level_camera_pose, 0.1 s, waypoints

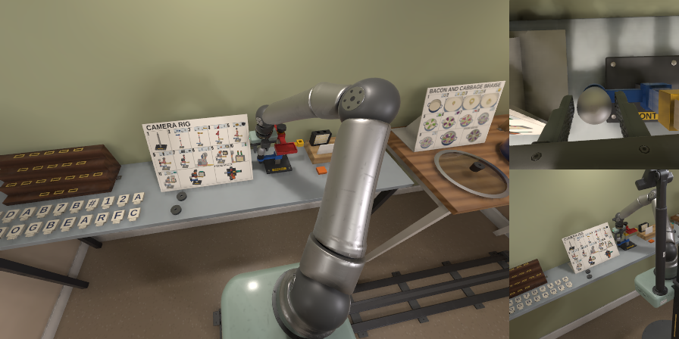R 29 604 632, -5 97 25, 97 0 23, 45. Base. Camera 720, 0 76 64, 100 0 0
R507651408495597525597500523045 B500500500

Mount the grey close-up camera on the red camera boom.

R507646408494597525597500523045
